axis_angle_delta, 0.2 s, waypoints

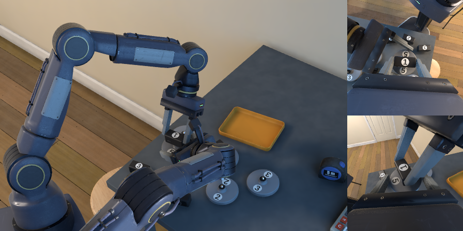R 459 260 968, -37 79 -48, 91 42 0, 89. L 457 266 1006, -36 -35 -87, -70 71 0, 59. Camera 357 -824 2162, 7 71 -70, 97 -20 -11

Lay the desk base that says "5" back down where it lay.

right position: 0.0 0.0 0.1; rotation: -0.46 0.23 -0.86 0.9; gripper: 7.3
left position: 0.0 0.0 0.0; rotation: 0.00 -0.01 1.00 37.3; gripper: 4.7
